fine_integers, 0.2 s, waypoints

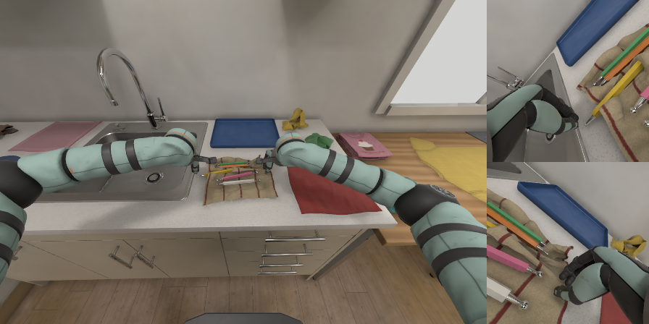R 583 -87 924, 1 16 -99, 100 0 1, 10, tips 13 28 105, 18 51 105, 3 51 105. L 554 169 948, -1 4 -100, -98 -20 0, 0, tips 12 -37 104, 17 -44 106, 3 -43 105. Base. Head 0 35. Camera 153 1 1363, 73 0 -68, 0 -100 0
58332,-8684,92368,-21425,-21407,-1756,1011,1254,2795,10465,1783,5073,10486,342,5060,10522,55386,16876,94825,-24097,19748,505,0,1193,-3746,10430,1738,-4385,10555,312,-4263,10480,0,0,0,0,6109

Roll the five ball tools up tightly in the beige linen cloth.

58343,-8705,91984,-21391,-21373,-1716,1378,1265,2777,10468,1781,5077,10485,309,5750,10820,55483,16913,94799,-24112,19788,476,0,1286,-4087,10326,1730,-4081,10455,329,-4140,10475,11,-6,3,6,6105
